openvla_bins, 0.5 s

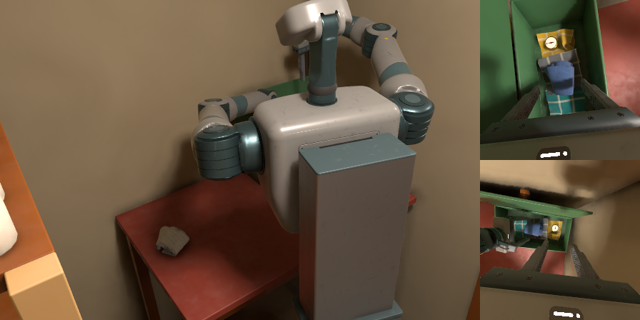R 286 -352 1744, 12 79 60, 85 -40 36, 59. L 177 -64 1817, 30 68 67, 53 47 -71, 106. Base. Camera 980, -7 -86 -50

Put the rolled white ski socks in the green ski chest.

128 128 128 128 128 128 118 104 96 90 125 124 135 218 128 128 128
